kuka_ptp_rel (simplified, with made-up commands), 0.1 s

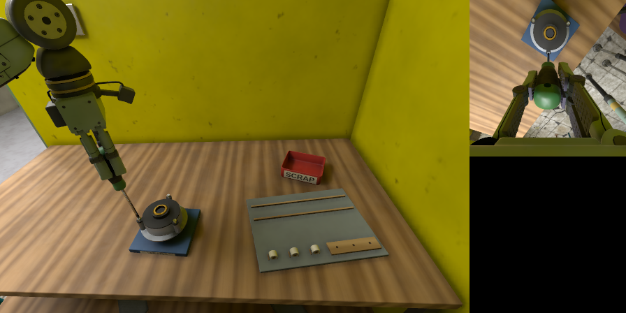R joints -83 112 63 99 62 111 17, 608 202 252, 0 0 -100, -69 -73 0, 31. Torso joints 607. Base. Camera 359 -165 511, 75 30 -58, 33 -94 -6

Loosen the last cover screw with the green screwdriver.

PTP_REL {A1 0.20, A2 -0.07, A3 0.19, A4 -0.16, A5 0.08, A6 -0.03, A7 12.53}
GRIP(21.6)
